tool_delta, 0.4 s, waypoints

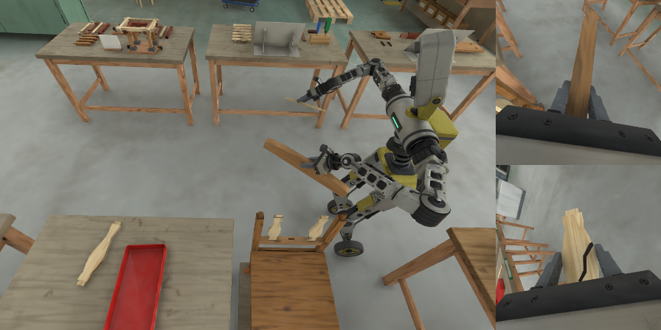R 371 896 1278, -73 68 9, 57 53 63, 57. L 291 813 693, -64 62 46, 58 0 81, 30. Base. Camera 1870, 3 77 64, 100 -4 0

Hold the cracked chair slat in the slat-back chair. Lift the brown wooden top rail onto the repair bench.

R500500499500500500490 L501500499500500500470 B628499493
